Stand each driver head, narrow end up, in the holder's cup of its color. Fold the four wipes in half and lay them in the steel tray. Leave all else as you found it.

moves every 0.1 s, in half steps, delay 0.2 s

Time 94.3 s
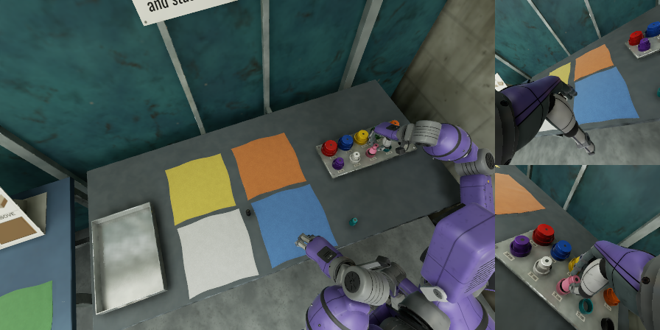C562 R610728388499600500451500587014t515530624i523558625m506559626r490542556e686720361 L538703283500600500560500420096t515512623i521394624m504394625r487393622e522706218

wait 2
R500502500
R500506502
R500508502
R500510502
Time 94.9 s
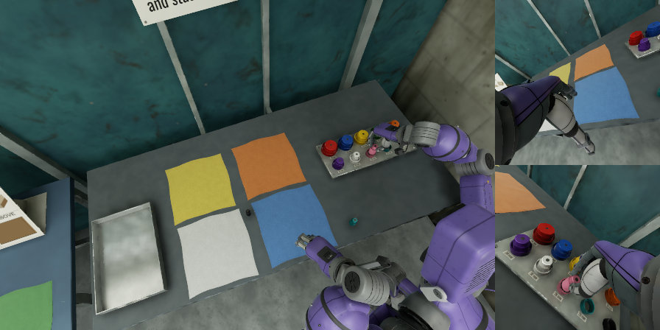C562 R610729388499600500451500587014t515530624i523558625m506559626r490542556e686720361 L538703283500600500560500420096t515512623i521394624m504394625r487393622e522706218

R500510502
R500510502
R500510500
R500510500
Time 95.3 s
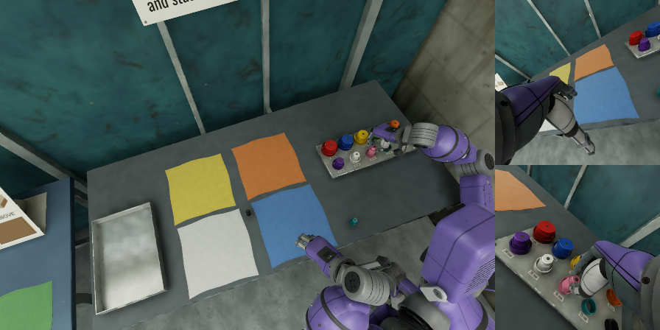C562 R610731389499600500451500587014t515530624i523558625m506559626r490542556e686721361 L538703283500600500560500420096t515512623i521394624m504394625r487393622e522706218

R500510500
R500510500
R500510500
R500508500t500510497r500501500
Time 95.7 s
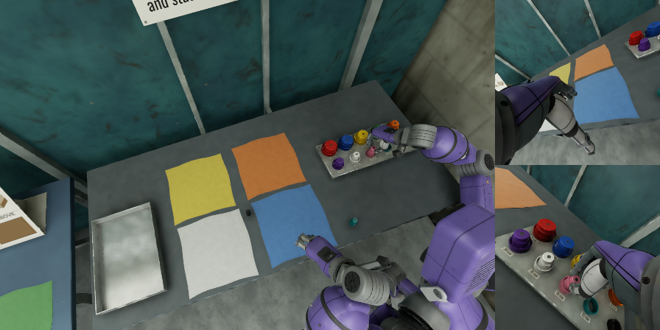C562 R610733389499600500451500587014t515530624i523558625m506559626r490542556e687722361 L538703283500600500560500420096t515512623i521394624m504394625r487393622e522706218

R500508500t500512497i499495498m500493497
R500500500t500514496i499494498m500492497
hold
Rt501514496
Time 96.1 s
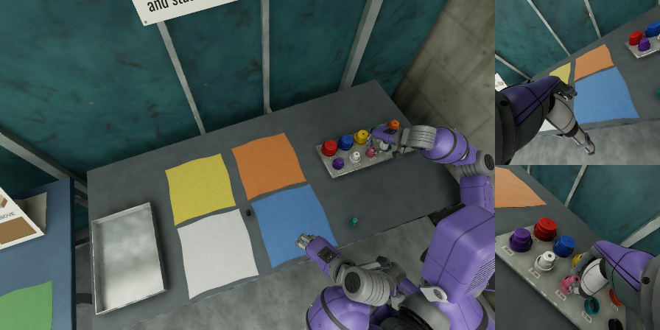C562 R610733389499600500451499587013t515530624i523558625m506559626r490543556e687723361 L538703283500600500560500420096t515512623i521394624m504394625r487393622e522706218

Rm499491496
hold
hold
Rt501507499i500497499m500495498
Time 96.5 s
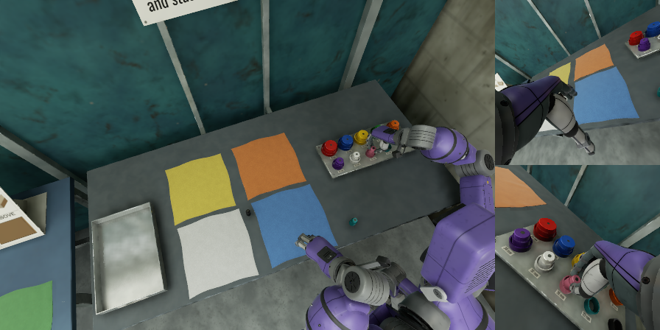C562 R610733389499600500451500587013t514530624i523558625m507559626r490543556e687723361 L538703283500600500560500420096t515512623i521394624m504394625r487393622e522706218

Rt500501500i500499500m500499500
Rt500499500i500501500m500501500
Rt500499500i500502500m500502500
Rt500498500i500503500m500503500
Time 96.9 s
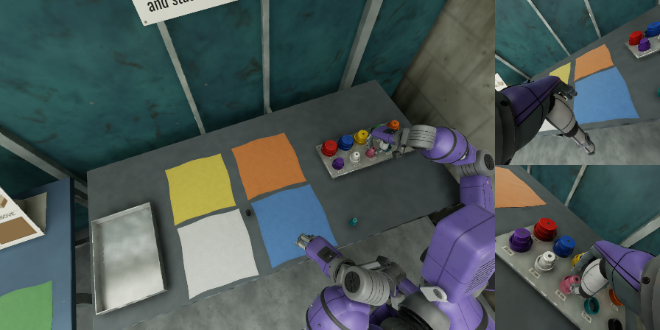C562 R610733389499600500451500587014t514529624i524558625m506559626r490543556e687723361 L538703283500600500560500420096t515512623i521394624m504394625r487393622e522706218

Rt500498500i500503500m500504500
Rt501492500i500510500m500510500r500499503
Rt501493500m500508499r500499505
Rt501496500r500499505
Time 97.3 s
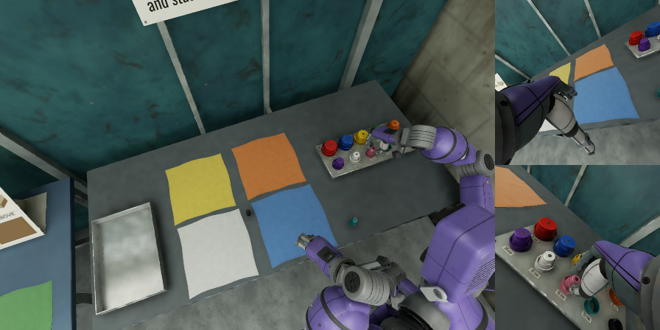C562 R610733389499600500451500587020t514527624i524561625m506563626r490543556e687723361 L538703283500600500560500420096t515512623i521394624m504394625r487393622e522706218

Rt501500500r500499506
Rt500502500r500499505
Rt500502500r500499504
hold
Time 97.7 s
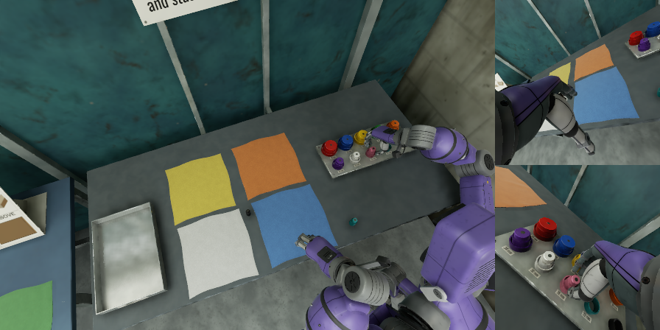C562 R610733389499600500451500587033t515522624i524570625m506570625r490541563e687723361 L538703283500600500560500420096t515512623i521394624m504394625r487393622e522706218

hold
R500488500t500498500i500503500m500502500
R500476500
R498460494i500502500r500500501
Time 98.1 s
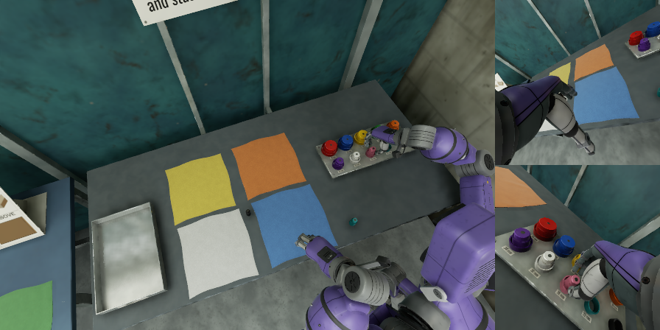C562 R610732389499600500451500587032t515523624i524570625m506570625r490541565e687722361 L538703283500600500560500420096t515512623i521394624m504394625r487393622e522706218

R493452486
R483460461500494498500
R474480438500490498500
R467492422500488500500
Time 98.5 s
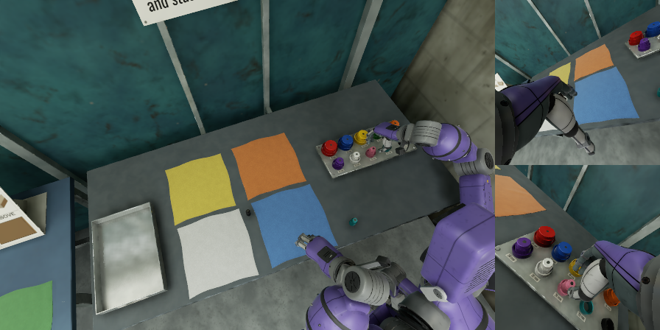C562 R608724385500600500450500587035t515522624i524572625m506572625r490541566e683718361 L538703283500600500560500420096t515512623i521394624m504394625r487393622e522706218

R465498420500488500500
R464500418500488500500
R467500420500488500500
R466500418498488500500
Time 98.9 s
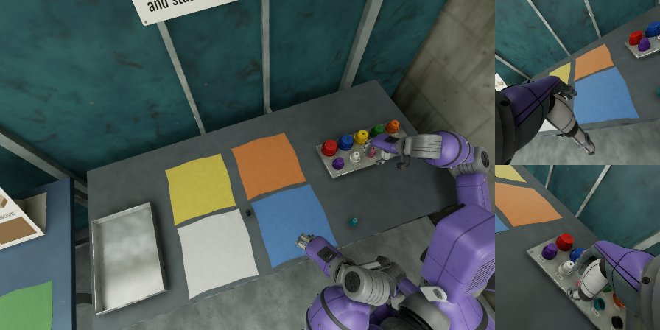C562 R601723369500600500443500582036t515521624i524572625m506572625r490541566e677716361 L538703283500600500560500420096t515512623i521394624m504394625r487393622e522706218

R465500420498490500500
R465500420500490500500
R467500420500488500500e457480493
R467500420500488500500e453476489
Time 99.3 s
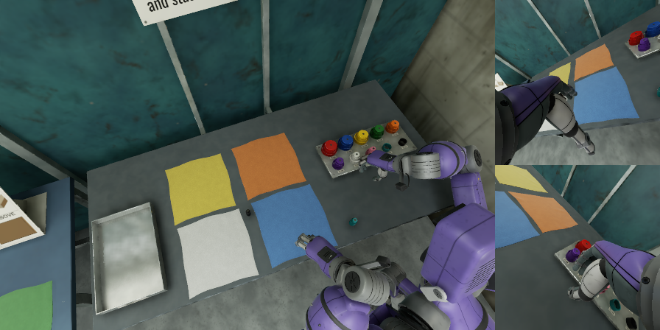C562 R594723352500600500437500577036t515521624i524572625m506572625r490541566e669713360 L538703283500600500560500420096t515512623i521394624m504394625r487393622e522706218

R465500420500488500500e451476487
R465500420498488498500
R467500420498488500500
R467502420500486500500
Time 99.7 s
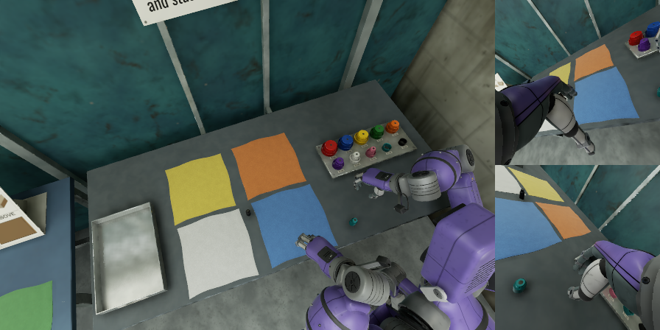C562 R587723335500600500430500572036t515521624i524572625m506572625r490541566e659708358 L538703283500600500560500420096t515512623i521394624m504394625r487393622e522706218

R467506426500486500500
R474518440
R481532457
R491536479
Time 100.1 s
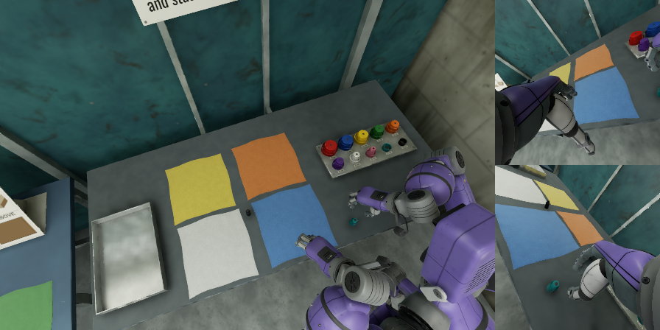C562 R580725320500600500424500565036t515521624i524572625m506572625r490541566e648705354 L538703283500600500560500420096t515512623i521394624m504394625r487393622e522706218

R495530492
R500518498
R502508500500498500500
hold
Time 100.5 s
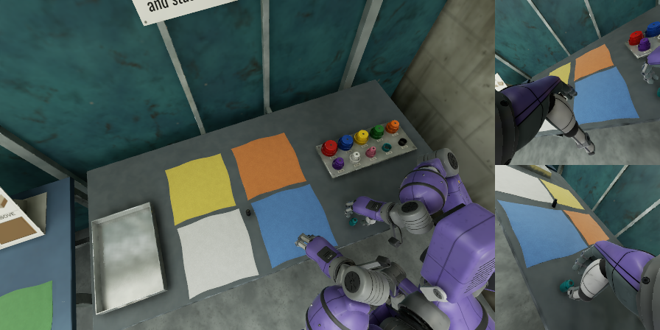C562 R579731317500600500424500566036t515521624i524572625m506572625r490541566e645707354 L538703283500600500560500420096t515512623i521394624m504394625r487393622e522706218

hold
hold
R498504500
R498510500
R500518500
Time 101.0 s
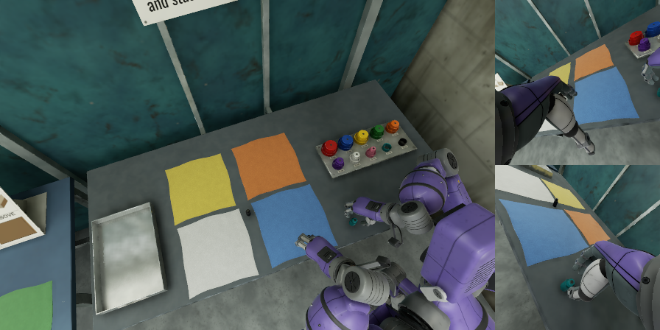C562 R579731317500600500424500565036t515521624i524572625m506572625r490541566e645707354 L538703283500600500560500420096t515512623i521394624m504394625r487393622e522706218

R500522500
R500520500
R500514500
R500508500
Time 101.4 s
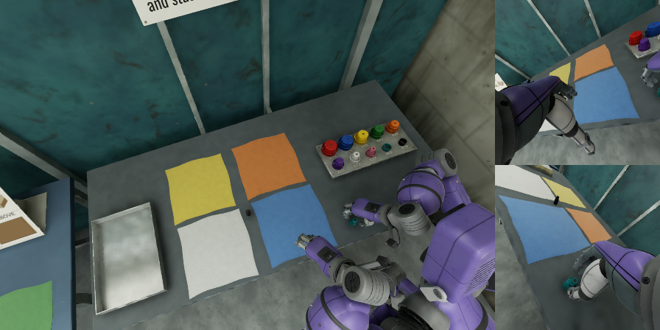C562 R579735317500600500424500565036t515521624i524572625m506572625r490541566e645710355 L538703283500600500560500420096t515512623i521394624m504394625r487393622e522706218

hold
R500500500
hold
Rt500503500i500497500m500497500
Rt500505500i500495500m500495500
Ri500495500m500495500
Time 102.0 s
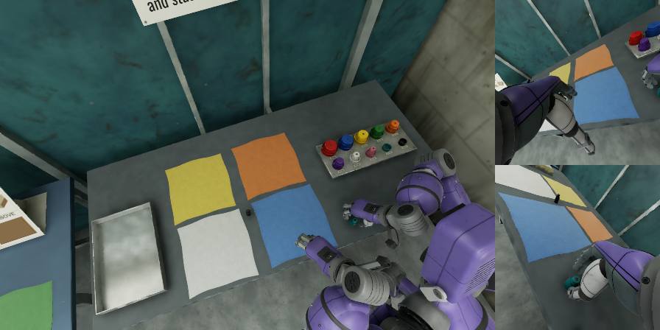C562 R579736317500600500424500565035t515522624i524572625m506572625r490541566e645710355 L538703283500600500560500420096t515512623i521394624m504394625r487393622e522706218

Rt500504500i500495500m500495500
Rt500503500i500495500m500495500
Rt500503500i500495500m500495500
Rt500504500i500495500m500494500
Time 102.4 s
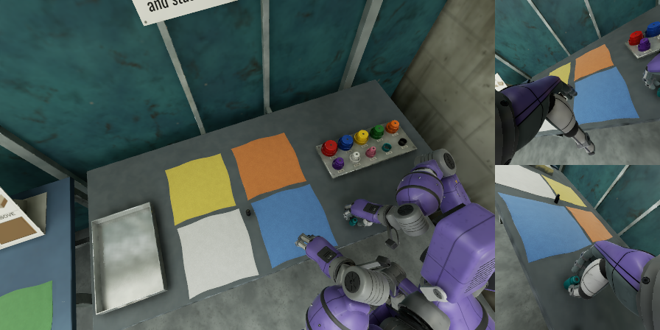C562 R579736317500600500424500565023t515527624i524565625m506565626r490541566e645710355 L538703283500600500560500420096t515512623i521394624m504394625r487393622e522706218

Rt500504500i500495500m500494500
Rt500504500i500495500m500494500
Rt500504500i500494500m500494500
Rt500499500i500494500m500499500
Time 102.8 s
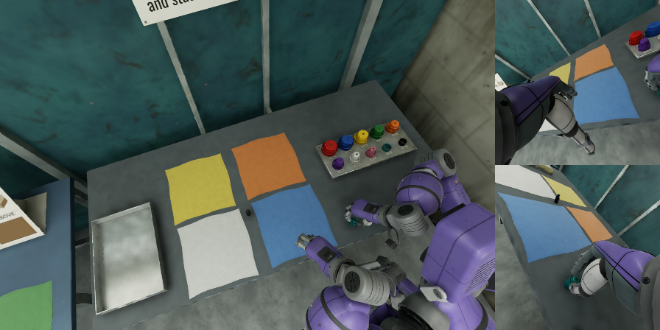C562 R579736317500600500424500565013t515531624i524559626m506559626r490541566e645710355 L538703283500600500560500420096t515512623i521394624m504394625r487393622e522706218

Ri500494500
Rt500504499i499498499m500496498
Rt501511498i499498499m499494498r500500498
Rt501512497i499498498r500500497
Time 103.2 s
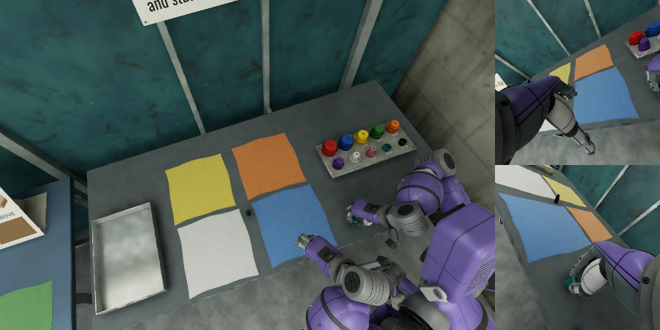C562 R579736317500600500424500565011t515530624i524554626m507557626r490541566e645710355 L538703283500600500560500420096t515512623i521394624m504394625r487393622e522706218

Rt501512497i499497498m499493497
Ri499495498r500500497
Rm500492496r500500497
hold
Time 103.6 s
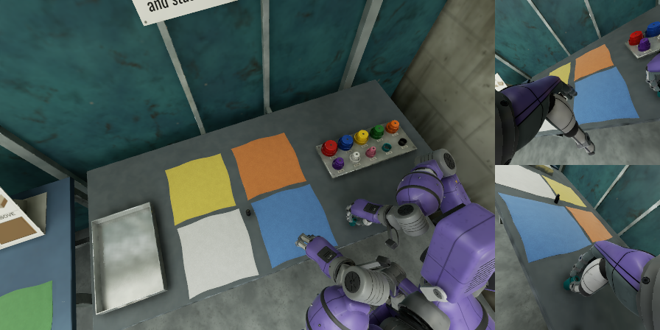C562 R579736317500600500424500565009t515533624i524556625m506557626r490541563e645710355 L538703283500600500560500420096t515512623i521394624m504394625r487393622e522706218

R500498500r500500497
R500488500
R500476498
R500460500r500501497
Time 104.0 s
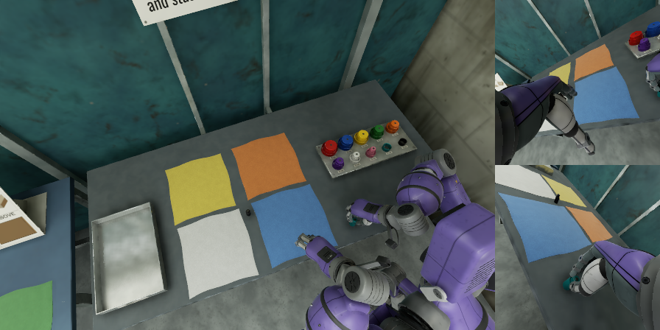C562 R579735317500600500424500565008t515533624i524555625m506557626r490541560e645710355 L538703283500600500560500420096t515512623i521394624m504394625r487393622e522706218

R502446504
R511438517500502500500
R522440535500504500500r500501499
R536458556500510500500
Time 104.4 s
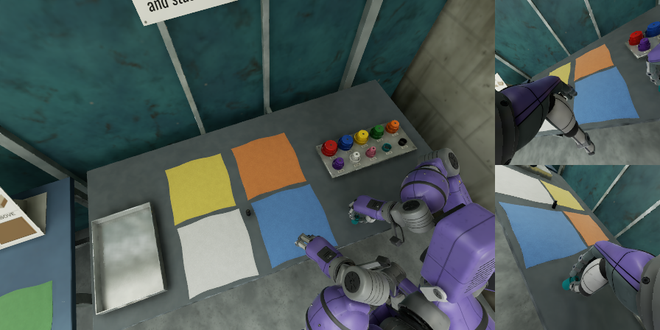C562 R580725318500600500424500565008t515533624i524555625m506557626r490542557e646705353 L538703283500600500560500420096t515512623i521394624m504394625r487393622e522706218

R543482569500512500500
R545496575500514500500
R547500577500512500500
R547500575500512500500
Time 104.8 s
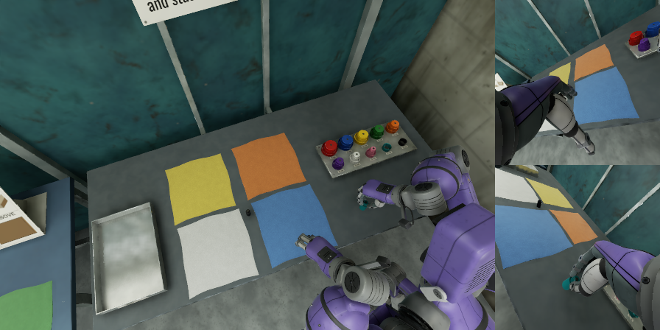C562 R588720332500600500429500571008t515533624i524555625m506557626r490542556e657706357 L538703283500600500560500420096t515512623i521394624m504394625r487393622e522706218

R547500575500512500500
R547500575500514500500
R545502575500512500500
R545500575500512500500e558514502
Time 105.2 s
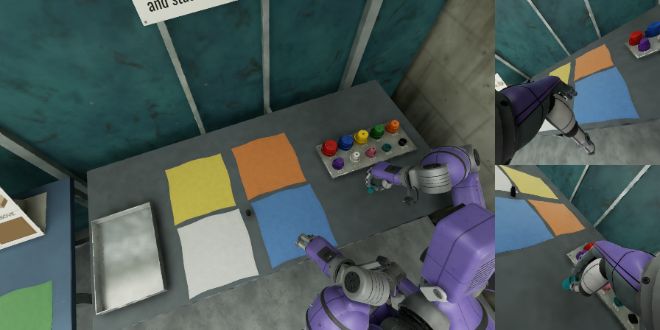C562 R598720347500600500436500577008t515533624i524555625m506557626r490542556e670711360 L538703283500600500560500420096t515512623i521394624m504394625r487393622e522706218

R547500573500512500500
R547498573502512500500
R547500575502512500500t500510497m500491495r500501499
R545500577500512500500
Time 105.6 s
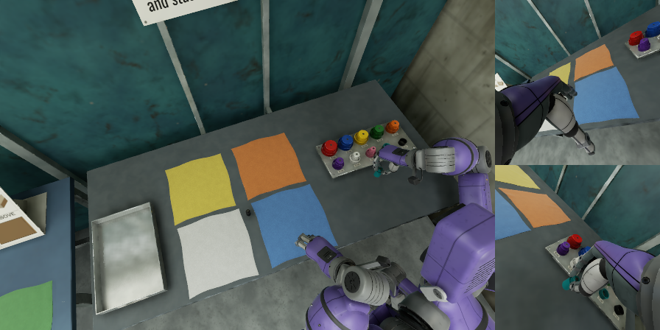C562 R607720363500600500443500582008t515533624i524555625m506557626r490542556e681714360 L538703283500600500560500420096t515512623i521394624m504394625r487393622e522706218

R545500575500512500500
R547500575500512500500
R547500575502512500500t500512496
R547502575502514500500t500510497i499496499m499492496
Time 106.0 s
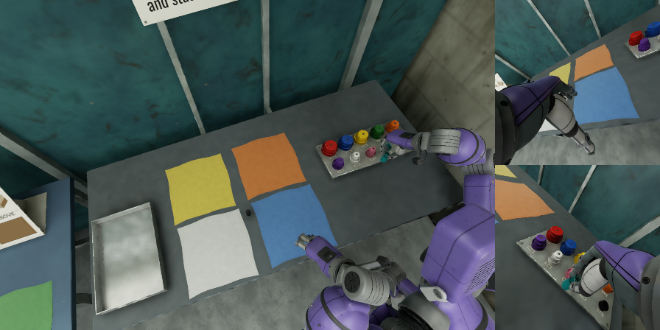C562 R617720378500600499450500586008t515532624i524555625m507557626r490543555e689717359 L538703283500600500560500420096t515512623i521394624m504394625r487393622e522706218

R543506569500514500500t501511497m499491496
R531522550t501509498
R518536531
R509540511
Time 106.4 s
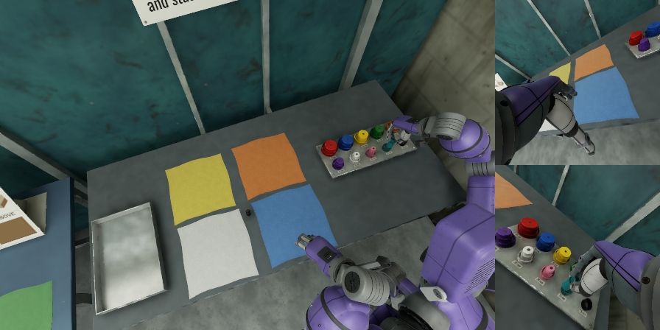C562 R626722392499600499457501590008t515533624i524555626m506557626r490543555e694720359 L538703283500600500560500420096t515512623i521394624m504394625r487393622e522706218

R502532504502502500500t501510497
R500518500
hold
hold
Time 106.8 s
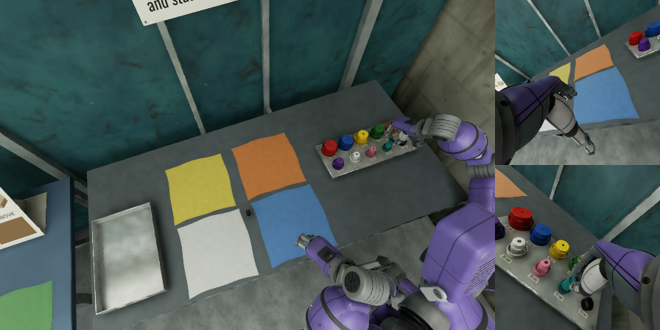C562 R627728394500600500458500591008t515532624i524555626m506557626r490543555e697723358 L538703283500600500560500420096t515512623i521394624m504394625r487393622e522706218

R500500498
R498502498506500496500
R498502498511500491500
R496502498515500491500
R496504496515498491500
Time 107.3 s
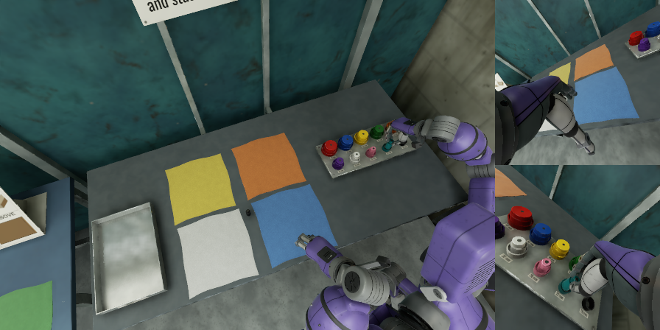C562 R627729394502600503458498591008t515532624i524555626m506557626r490543555e697723358 L538703283500600500560500420096t515512623i521394624m504394625r487393622e522706218

R498508498512498493500
R500510498506500496500
R500510500
R500510500
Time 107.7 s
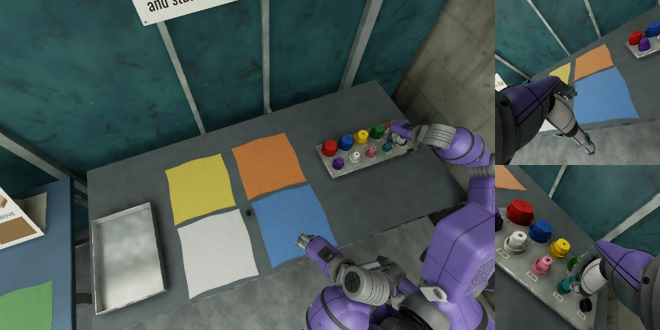C562 R626730394507599512457492590008t515532624i524555626m506557626r490543555e697724358 L538703283500600500560500420096t515512623i521394624m504394625r487393622e522706218

R500512500
R500512500
R500512500
R500510500
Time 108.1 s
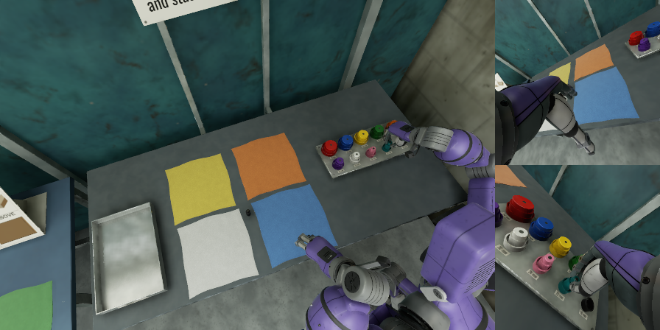C562 R626732394508599512457492590008t515532624i524555626m506557626r490543555e697725358 L538703283500600500560500420096t515512623i521394624m504394625r487393622e522706218

R500508500e508498497
R500508500
R500500500t501512497m499490495
Ri498495498m499489494
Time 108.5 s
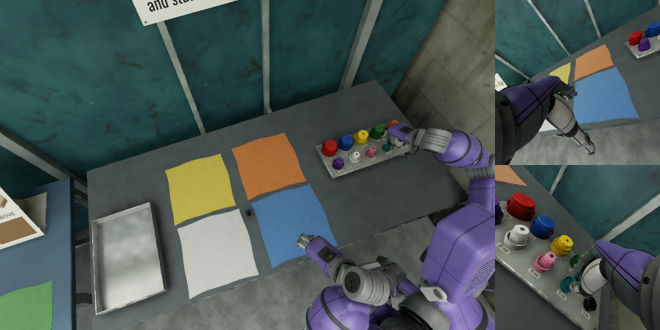C562 R626733394507599512457492590008t515532624i524555626m506557626r490543555e698724358 L538703283500600500560500420096t515512623i521394624m504394625r487393622e522706218

hold
hold
Rt501513496
hold
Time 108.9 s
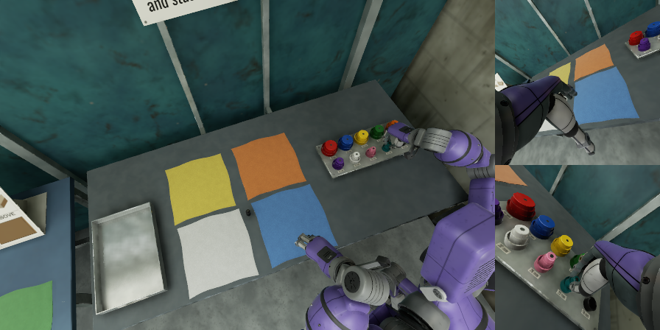C562 R626733393508599512457492590008t515532624i523555625m506556626r490543555e698724358 L538703283500600500560500420096t515512623i521394624m504394625r487393622e522706218

Rt500509498i500497499m500493497
Rt500502500i500499500m500498499
Rt500499500i500501500m500501500
Rt500498500i499501500m500502500
Rt500498500i499502500m500502500
Rt500497500i500503500m500503500
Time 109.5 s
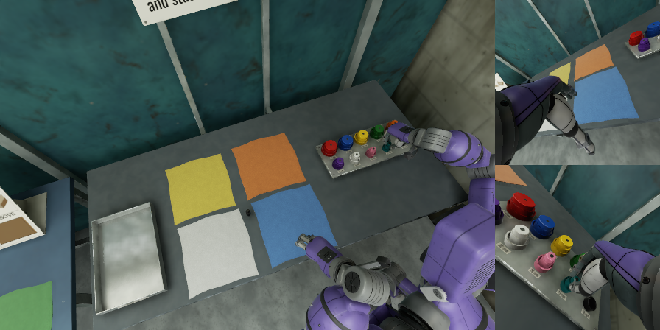C562 R626733393508599512457492590010t515531625i524556626m506557626r490543555e698724358 L538703283500600500560500420096t515512623i521394624m504394625r487393622e522706218

Rt500494500i500509500m500508500r500499502
Rt500493500i500511500m500509500r500498506
Rt500496500m500507499r500498507
Rt501500500i500504500r500498507
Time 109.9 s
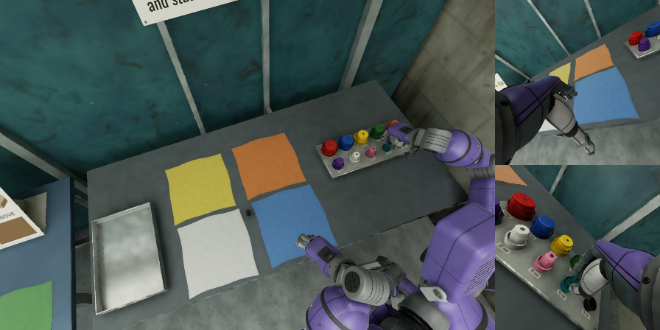C562 R626733394508599512457492590020t515527625i523562626m506563626r490543556e698724358 L538703283500600500560500420096t515512623i521394624m504394625r487393622e522706218

Rt500502500i501501500r500499505
hold
Rr500500502
hold
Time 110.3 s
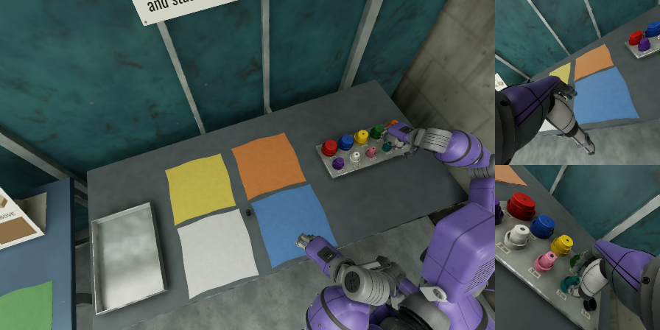C562 R626733394508599512457492590027t515525625i524568626m506568625r490540565e698724358 L538703283500600500560500420096t515512623i521394624m504394625r487393622e522706218

hold
R500488500 L496500498
R500474500 L492502497500502500500
R498458500 L487502493500504500500
R496450496 L483504491500506500500
R479450483500496500500 L479504487500506500500
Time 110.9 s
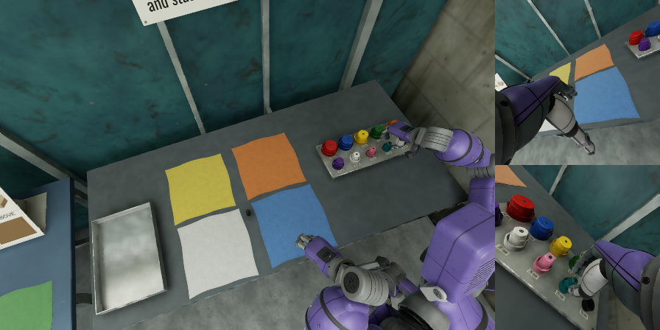C562 R626730394507599512457492590027t515526625i524568626m506568625r490540566e696722358 L537703282500600500560500420096t515512623i521394624m504394625r487393622e521707217

R460458467500492500500 L475506486500508500500
R443474454498490500500 L473504486500508500500e493522492
R436490448498490500500 L473506486500508500500
R432500446496488500500 L473506486500508500500
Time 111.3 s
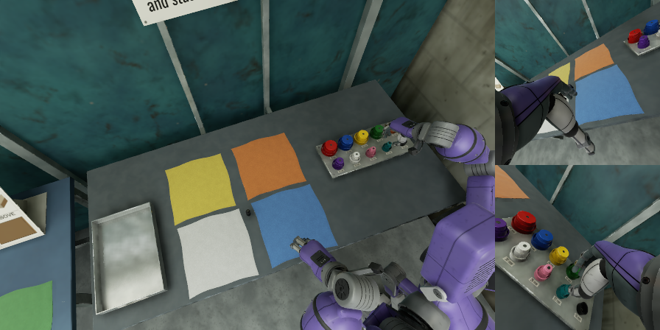C562 R621720389507599512454492589027t515526625i524568626m506568625r490540566e688717359 L532704280500600500555500417096t515512623i521394624m504394625r487393622e521710214

R432502446496488502500 L475506486500508500500
R432500444496488502500 L475504486500508500500
R432500446498488500500 L475504486500508500500
R430500445498488500500 L473506486500508500500
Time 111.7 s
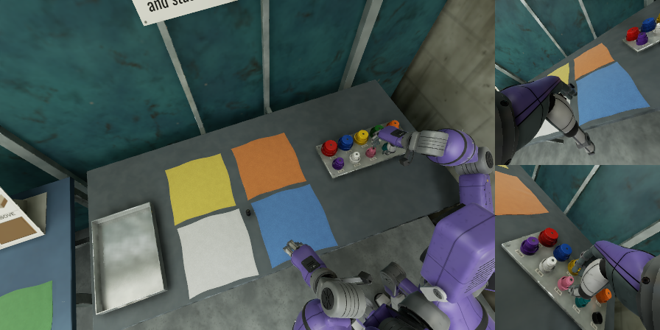C562 R606720378505599510447494585027t515526625i524568626m506568625r490540566e678715361 L527705277500600500551500414096t515512623i521394624m504394625r487393622e520714211

R432500446496488502500 L473506486500506500500
R432500444496488502500 L473504486500508500500
R432500444496488502500 L473504486500508500500
R432500444498488500500 L475506486500508500500
